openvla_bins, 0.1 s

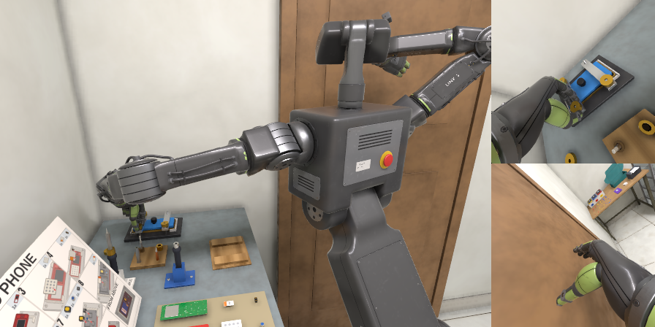R 515 -376 1063, 10 -18 98, 98 21 -6, 96, tips 15 -12 123, 21 106 124, 4 106 125, -13 107 122, -28 104 102. L -379 217 1022, 3 95 31, -1 31 -95, 18, tips 18 -30 124, 23 -64 126, 6 -62 124, -10 -43 56, -22 -42 51. Base. Camera 578, -2 -95 -32

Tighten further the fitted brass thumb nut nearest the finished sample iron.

128 128 128 128 128 128 255 128 128 128 128 128 128 128 128 128 128 128 128 128 128 128 128 128 128 131 160 138 7 128 128 128 128 128 128 128 128 128 128 128 128 128 128 128 128 128 128
